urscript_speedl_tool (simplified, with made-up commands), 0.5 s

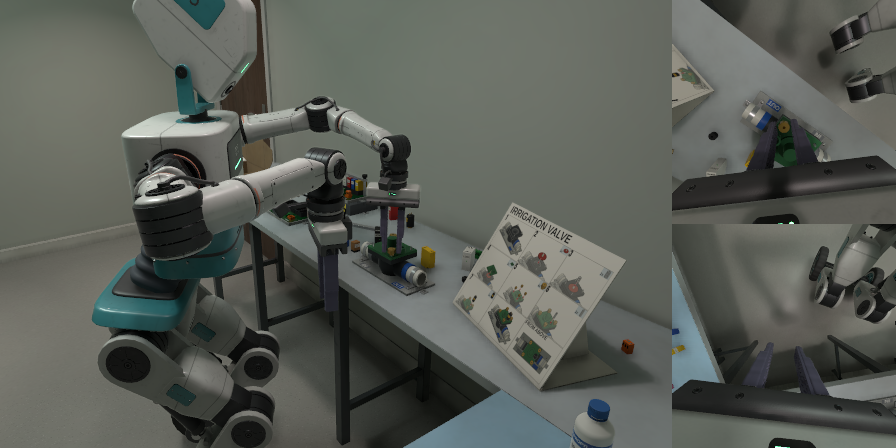R -23 469 815, 0 100 0, -22 0 98, 39. L 134 513 1146, -1 100 0, -98 -1 22, 26. Base. Camera 616, -1 36 93, 100 2 0

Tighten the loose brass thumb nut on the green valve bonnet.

right: speedl(in_tool([0.000, 0.000, 0.000, 0.00, 0.00, 0.00]), a=5)
right: rq_move(177)
left: speedl(in_tool([0.000, 0.000, 0.000, 0.00, 0.00, 0.03]), a=5)
left: rq_move(225)
set_base([0.000, 0.000, 0.000])
